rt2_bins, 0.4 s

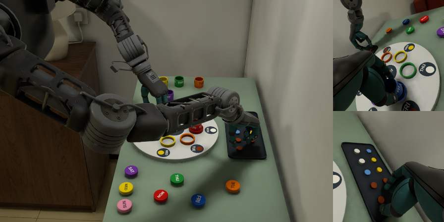R 655 -23 42, 0 0 -100, 82 58 -1, 34, tips 15 22 124, 23 71 125, 6 71 126, -10 40 66. L 374 93 68, 0 0 -100, -82 58 -1, 32, tips 15 -21 125, 24 -67 126, 6 -68 125, -10 -42 58. Base. Camera 493 -952 799, -6 82 -57, 100 7 -1

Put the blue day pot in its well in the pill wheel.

0 128 128 128 128 128 128 164 128 128 128 128 128 128 128 128 128 128 128 128 129 127 126 128 128 128 211 128 122 127 128 131 128 128 131 127 128 127 127 128 128 128
